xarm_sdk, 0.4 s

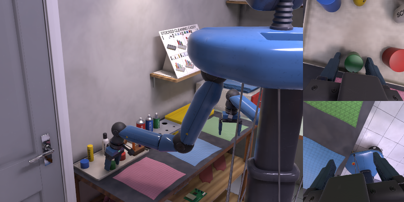R 527 69 92, 0 0 -100, 0 -100 0, 94. L 226 686 24, 13 22 -97, 87 -49 0, 62. Base. Camera -1204 334 938, 93 10 -36, 11 -99 0
right.set_servo_cartesian([527.0, 69.0, 91.9, 180.0, 0.0, 0.0])
right.set_gripper_position(850)
left.set_servo_cartesian([226.5, 686.4, 23.8, 179.8, -15.0, 60.8])
left.set_gripper_position(565)
base.move(0.0, 0.0, 0.0)

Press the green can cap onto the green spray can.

right.set_servo_cartesian([527.2, 69.2, 92.1, 180.0, 0.0, 0.0])
left.set_servo_cartesian([226.6, 686.5, 23.5, 179.8, -15.0, 61.1])
left.set_gripper_position(203)
base.move(-0.1, -0.1, 0.0)
